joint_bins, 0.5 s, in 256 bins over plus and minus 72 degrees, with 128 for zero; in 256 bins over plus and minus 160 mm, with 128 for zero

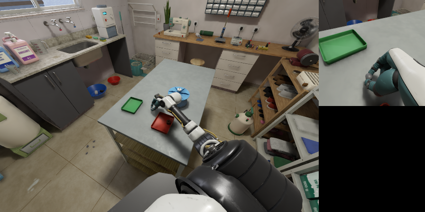R joints 12 32 90 43 -56 30, 544 -370 876, 20 48 -85, 93 -38 0, 3, tips 15 34 124, 16 60 125, 7 45 63, -10 42 56, -22 42 51. Torso joints 389. Base. Head -38 45. Camera 63 -55 1493, 55 -43 -72, -61 -79 1

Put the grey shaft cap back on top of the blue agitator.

128 127 121 134 134 123 0 128 128 128 128 128 128 128 128 128 128 128 128 128 128 128 128 128 128 128 128 128
